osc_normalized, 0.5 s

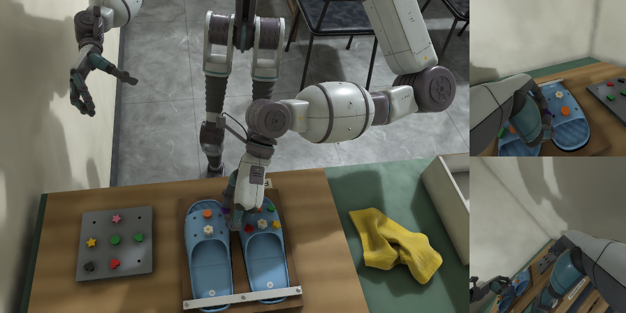R 334 -327 160, 53 81 -25, 84 -53 9, 119, tips 21 -14 152, 30 130 154, 6 130 155. L 611 17 81, 18 -36 -92, -96 -25 -10, 6, tips 24 -39 133, 27 -75 135, 9 -55 79. Base. Camera 979 40 875, -56 -2 -83, -10 99 4

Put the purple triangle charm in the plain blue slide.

[0.000, 0.000, 0.000, 0.000, 0.000, 0.000, -1.00, 0.000, 0.000, 0.000, 0.000, 0.000, 0.000, 0.000, 0.000, 0.000, 0.001, -0.034, -0.007, -0.012, -0.079, 0.062, 1.00, 0.000, 0.000, 0.000, 0.000, 0.000, 0.000, 0.000, 0.000, 0.000, 0.000, 0.000, 0.000]
